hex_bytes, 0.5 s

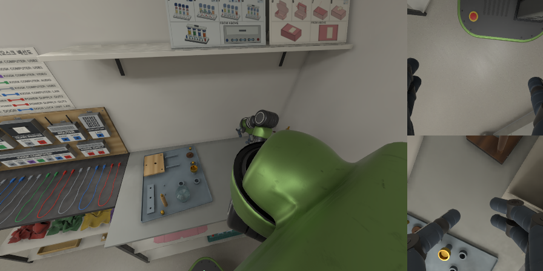R 242 537 601, 9 96 26, 70 13 -70, 36, tips 0 -27 146, 12 26 147, -12 26 147. L -184 874 -217, -9 99 8, 72 13 -68, 126, tips 0 75 145, 12 -74 147, -12 -74 147. Base. Head -47 41. Camera 1616, 0 65 76, 100 0 0

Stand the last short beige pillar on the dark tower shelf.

2795B983886972F636B718008008008008008008008008007FC7FE800800800800000800800800800800800800800800800800800800800
